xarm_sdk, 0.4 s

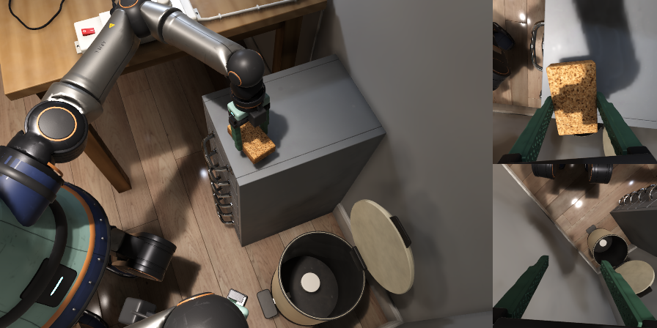R 472 40 897, 0 0 -100, 0 100 0, 80. L 338 455 677, 8 -3 -100, 52 85 1, 61. Camera 501 50 1443, -17 40 -90, 92 40 0
right.set_servo_cartesian([472.1, 40.3, 897.3, 180.0, 0.1, -180.0])
right.set_gripper_position(850)
left.set_servo_cartesian([338.1, 455.4, 676.9, 179.4, 4.8, 148.6])
left.set_gripper_position(648)

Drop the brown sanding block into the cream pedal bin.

right.set_servo_cartesian([472.2, 40.4, 897.2, 180.0, 0.0, -180.0])
left.set_servo_cartesian([423.5, 405.0, 676.1, 177.0, 9.5, 164.2])
left.set_gripper_position(542)
